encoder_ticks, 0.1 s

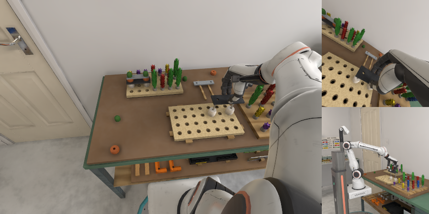R joints 40 -23 128 18 52 -66, 442 -186 172, 6 -1 -100, 100 -8 6, 28, tips 20 42 176, 33 90 177, 9 94 178, -15 61 80, -31 59 72. Torso joints 326. Base. Camera 17 148 629, 65 -7 -76, -10 -100 0
2502,1786,3509,2256,2640,1293,28,20,42,176,33,90,177,9,94,178,-15,61,80,-31,59,72,326,0,0,2048

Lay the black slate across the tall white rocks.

2503,1795,3513,2264,2635,1284,13,23,61,170,32,83,175,9,83,174,-15,61,80,-30,59,73,326,0,0,2048
